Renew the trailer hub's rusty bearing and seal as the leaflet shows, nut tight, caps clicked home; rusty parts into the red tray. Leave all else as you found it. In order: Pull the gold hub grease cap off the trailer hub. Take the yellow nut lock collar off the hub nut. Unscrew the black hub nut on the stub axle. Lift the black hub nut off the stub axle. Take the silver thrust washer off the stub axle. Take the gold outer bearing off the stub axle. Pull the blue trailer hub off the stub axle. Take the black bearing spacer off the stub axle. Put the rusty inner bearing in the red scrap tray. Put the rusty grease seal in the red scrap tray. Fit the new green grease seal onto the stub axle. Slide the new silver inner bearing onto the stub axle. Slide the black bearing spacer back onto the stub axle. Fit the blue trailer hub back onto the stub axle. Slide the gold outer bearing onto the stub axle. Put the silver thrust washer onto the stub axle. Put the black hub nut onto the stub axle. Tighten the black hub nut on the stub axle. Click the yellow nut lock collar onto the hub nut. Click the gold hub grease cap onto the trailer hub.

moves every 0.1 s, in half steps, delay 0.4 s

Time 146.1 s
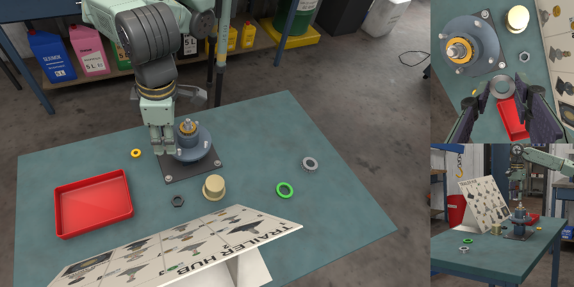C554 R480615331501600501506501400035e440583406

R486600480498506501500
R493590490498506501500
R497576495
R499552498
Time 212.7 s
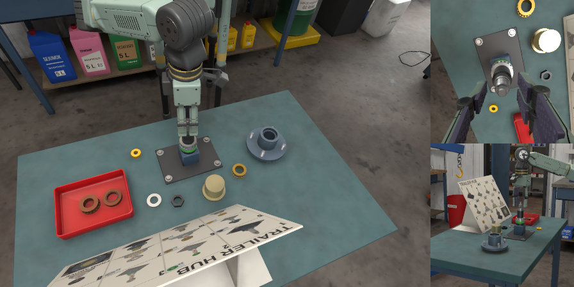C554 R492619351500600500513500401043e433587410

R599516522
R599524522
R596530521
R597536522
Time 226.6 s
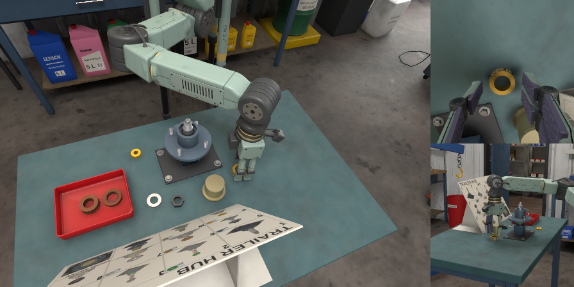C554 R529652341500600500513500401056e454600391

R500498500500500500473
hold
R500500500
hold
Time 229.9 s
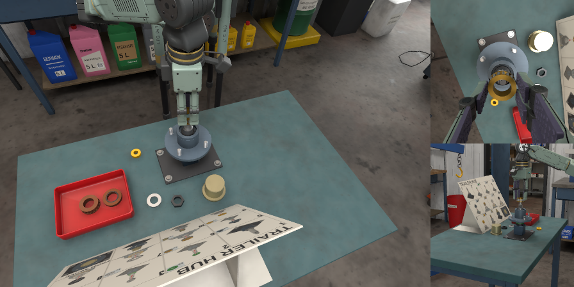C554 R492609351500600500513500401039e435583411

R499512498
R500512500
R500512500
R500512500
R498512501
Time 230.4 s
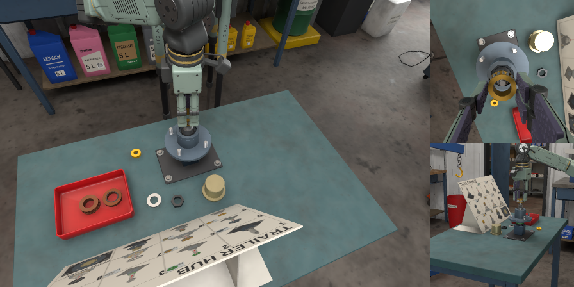C554 R492611351500600500513500401039e434583411

R498512501
R500510500
R502510499
R502510499
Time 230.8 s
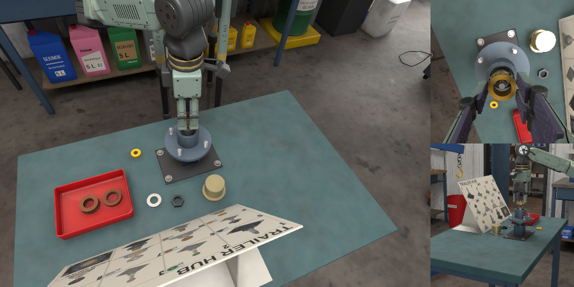C554 R492613351500600500513500401039e434585411

R500510500
R500512500
R500512500
R500510500
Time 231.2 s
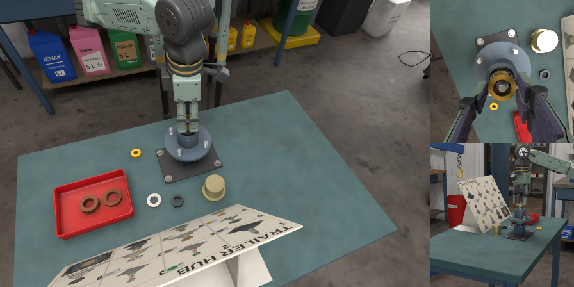C554 R492616351500600500513500401039e433586411

R498510501
R500512500
R500512500
R500510500
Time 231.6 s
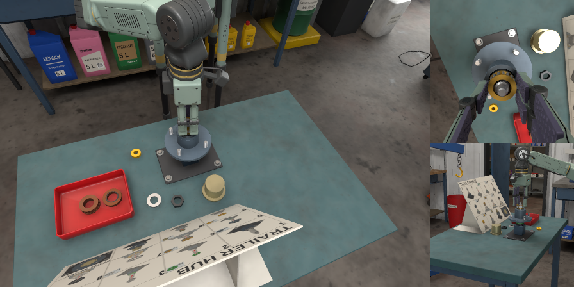C554 R492618351500600500513500401039e432587411

R500508500
R500504500
hold
hold
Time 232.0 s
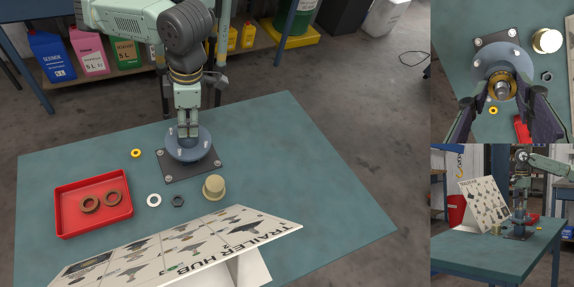C554 R492621351500600500513500401039e432588411

R500500500500500500512
hold
hold
hold
hold
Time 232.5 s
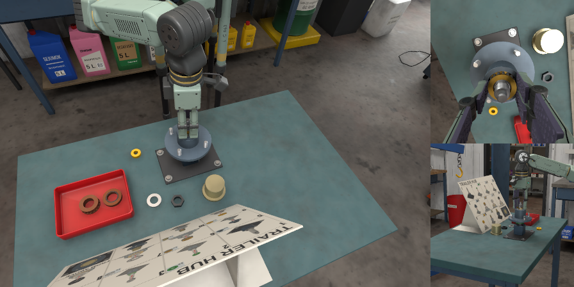C554 R492622351500600500513500401039e431589411

hold
R500490500
R500468500
R498450501
R496442500
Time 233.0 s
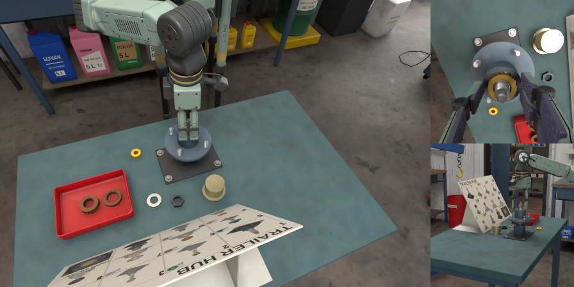C554 R492622351500600500513500401052e431589411

R479456492500502500500
R455484479500504500500
R435516462500506500500
R429540448500508500500
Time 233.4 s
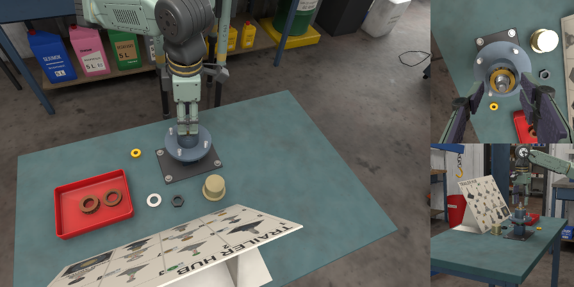C554 R492614351500600500513500401052e433586411

R434558436500510500500
R448568427498512501500
R465574426498512501500
R477576424498512501500
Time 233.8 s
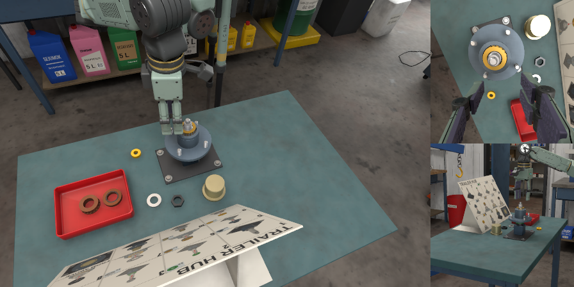C554 R482612345500600500510500400052e432585412

R488580428499510503500
R498582435498508501500
R503574450498506501500
R504558471498504501500
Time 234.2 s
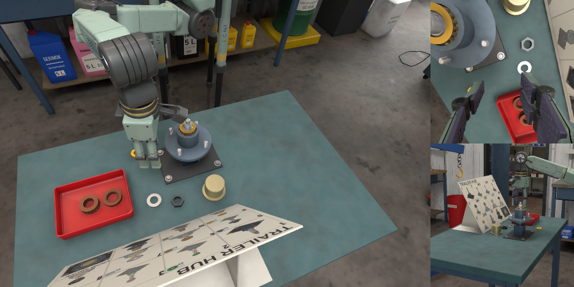C554 R472627330501600501501501400052e433592408

R506536488
R503516496
hold
hold
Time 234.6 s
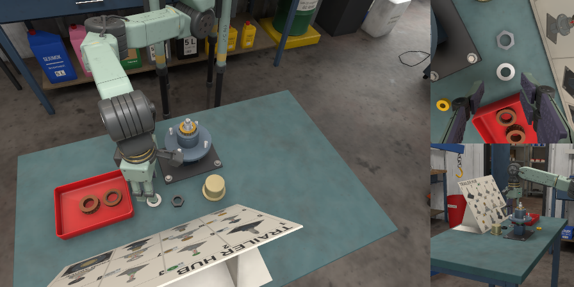C554 R472642318500600501496501400052e438600400

hold
R500520500
R500538500
R498546501
R500538500
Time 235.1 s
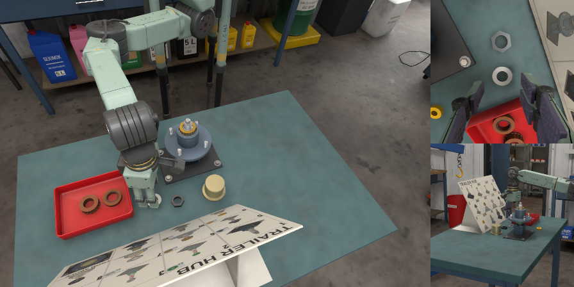C554 R472646318500600500495500400052e439602400

R500526500
R500518500
R500512500
R500508500
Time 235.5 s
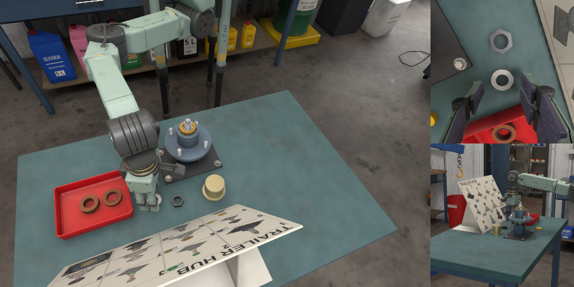C554 R472652318500600500495500400052e437605400

hold
hold
R500500500500500500473
hold
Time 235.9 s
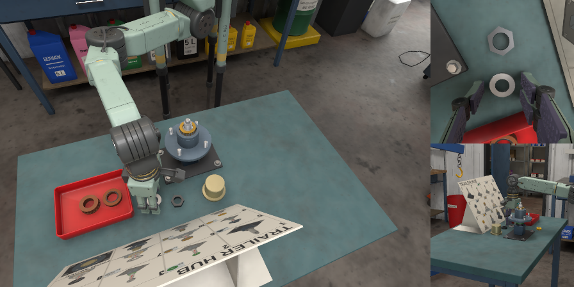C554 R472656318500600500495500400052e437607400

hold
hold
hold
hold
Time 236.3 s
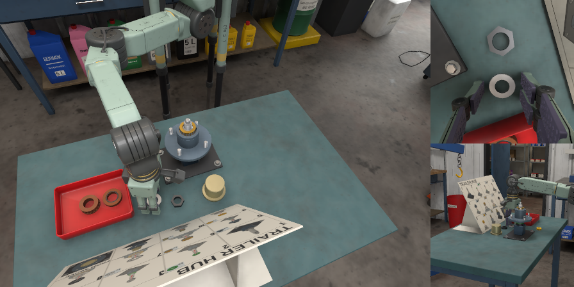C554 R472657318500600500495500400050e436608400

hold
hold
hold
hold
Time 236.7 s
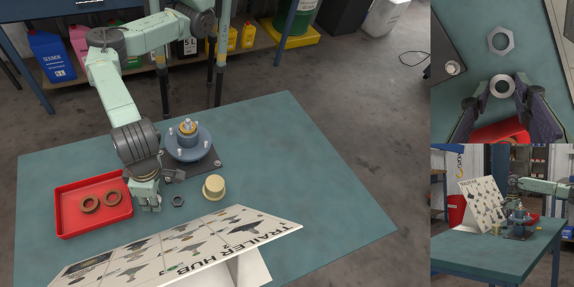C554 R472657318500600500495500400035e437608400

R500482500
R501460502
R504428505500498500500
R506408508500496500500
R511394515500492500500
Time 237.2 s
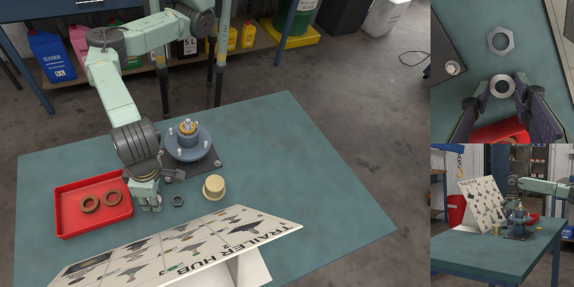C554 R472657318500600500495500400034e437608400

R517394525500492500500
R523400538500492500500
R529406548500490500500
R536414558503490501500
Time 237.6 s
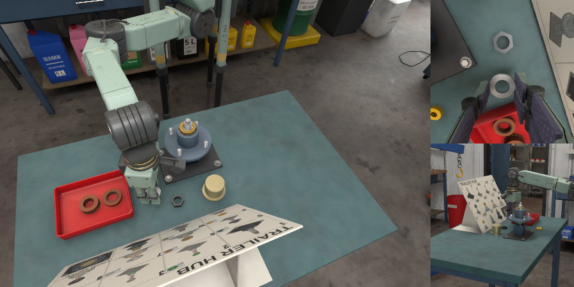C554 R472644318500600500497500400034e438601400

R543424568503490501500
R549440579502490499500
R550458582502492499500
R548478577502494499500
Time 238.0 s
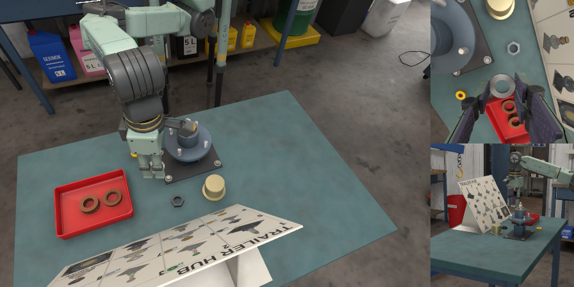C554 R477623326500600499503499400034e439590403

R542496564502496499500
R526512541
R513518518
R505516506
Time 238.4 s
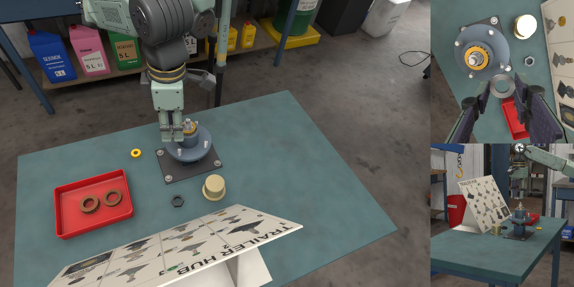C554 R485610339500600499509499400034e437583409

hold
R500502500500498500500
hold
R500500500
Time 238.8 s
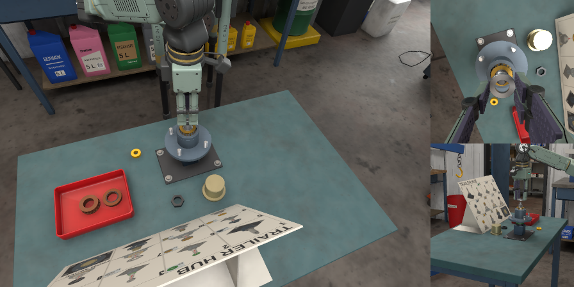C554 R492610351500600500512500401034e434583411

hold
R498504501
R497508499
R497512499
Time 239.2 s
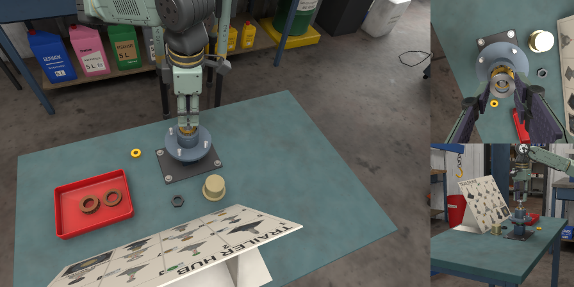C554 R493611351500600500513500401034e434584411

R499512498
R500512500
R500510500
R500510500
R500512500
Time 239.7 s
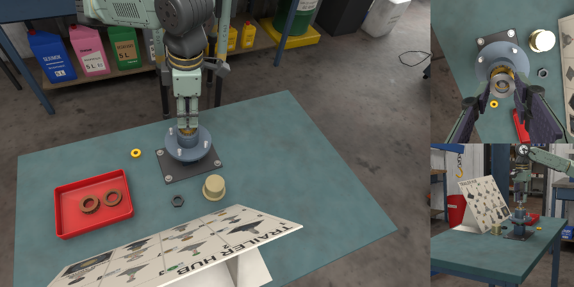C554 R492613351500600500513500401034e434584411

R500512500
R500510500
R500510500
R500510500
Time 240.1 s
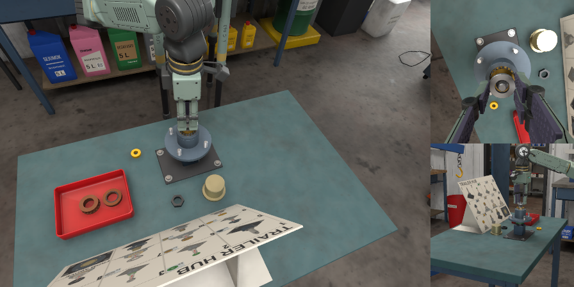C554 R492615351500600500513500401034e433585411

R500510500
R500510500
R500508500
hold
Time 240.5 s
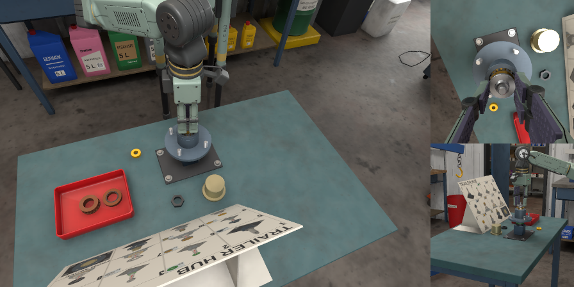C554 R492618351500600500513500401034e432587411

hold
R500500500500500500513
hold
hold
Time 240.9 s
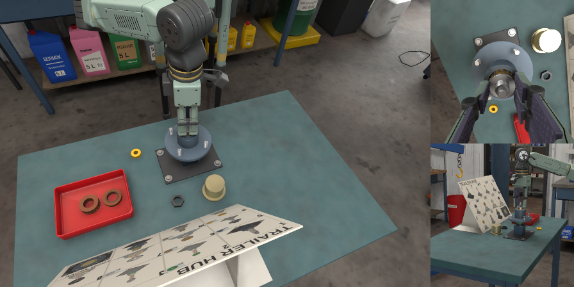C554 R492619351500600500513500401034e432588411

hold
hold
hold
R500490500
R500470500
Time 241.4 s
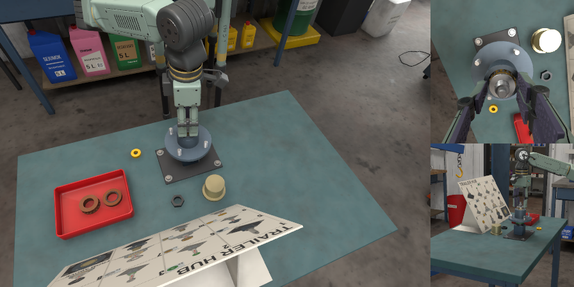C554 R492619351500600500512500401043e432588411

R496454497
R490450494
R478464477
R457486452
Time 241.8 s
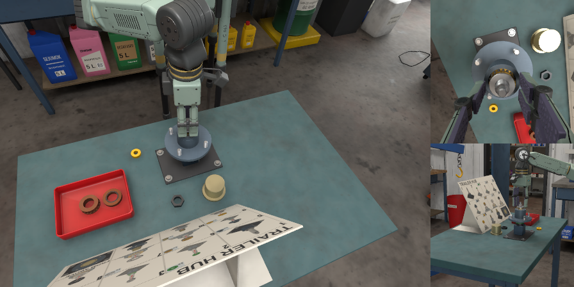C554 R492618351500600500513500401048e432587411

R450506428
R460522411
R482540407
R502558411
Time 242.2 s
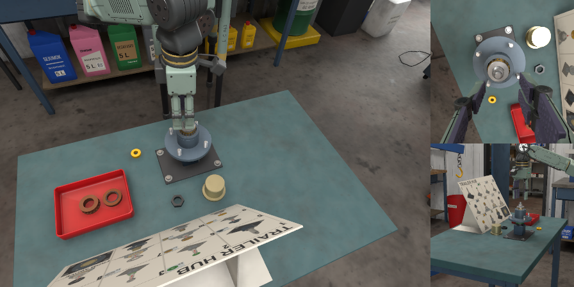C554 R489609347500600500513500401048e434583411

R515576424
R521590441
R520598459
R517600474
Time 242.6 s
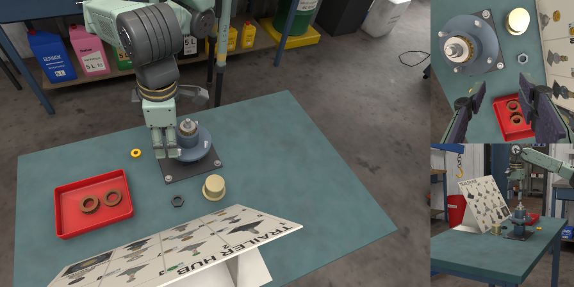C554 R482615330500600501512501401048e441586404

R512588488
R506566495
R502538499
R500518500
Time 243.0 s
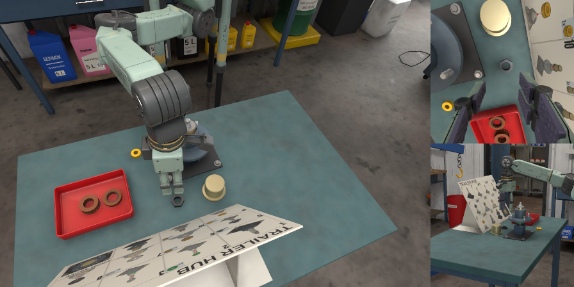C554 R486631319500600501512501401048e447594396

hold
hold
R502524499500502500500
R502546499
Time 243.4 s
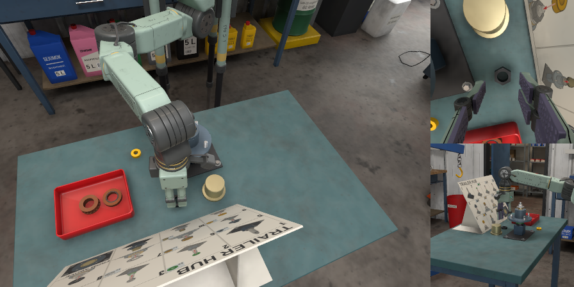C554 R487645317500600500512500401048e445601395

R499552498
R500540500
R500526500
R500516500
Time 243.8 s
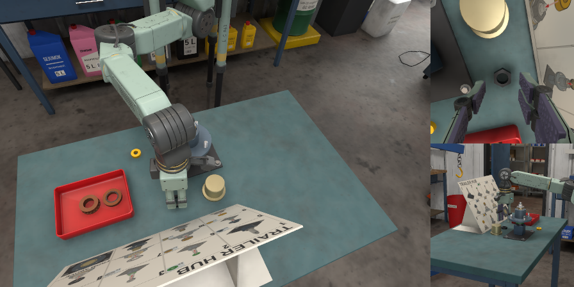C554 R487647317500600500512500401048e445602395

R500508500
hold
hold
R500498500500502500471
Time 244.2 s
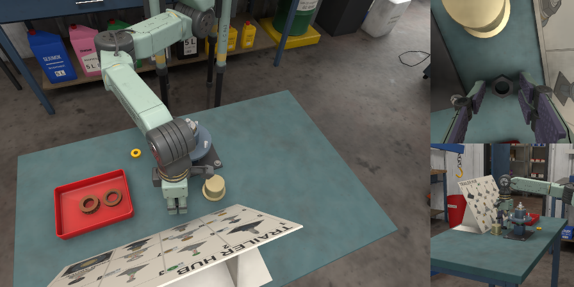C554 R487656317500600500512500401048e443607395

hold
R500500500500500500500
hold
hold
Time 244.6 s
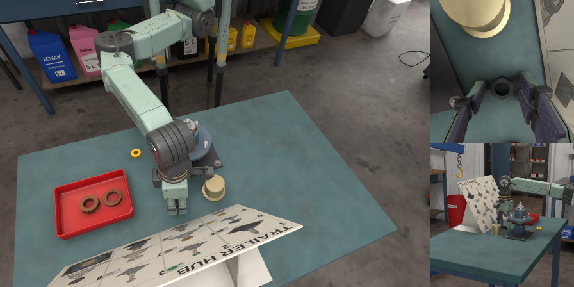C554 R487657317500600500511500401048e443607395

hold
hold
hold
hold
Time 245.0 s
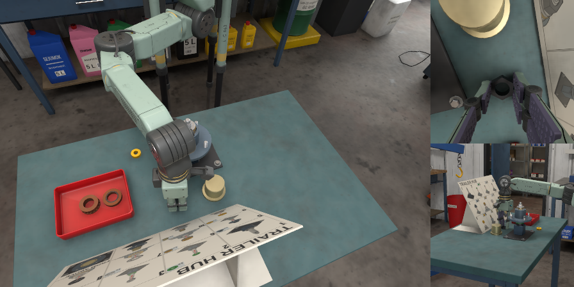C554 R488657317500600500511500401030e443607395

hold
R500482500500496500500
R500462500500490500500
R503434501500472500500
R506416504500450500500
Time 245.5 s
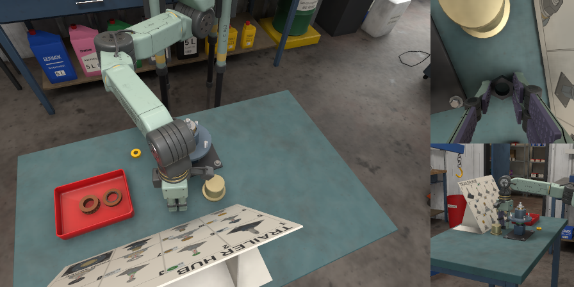C554 R488657317500600500511500401029e443607395

R511404508500430500500
R514402511500420500500
R519410517501414502500
R524416522501412502500
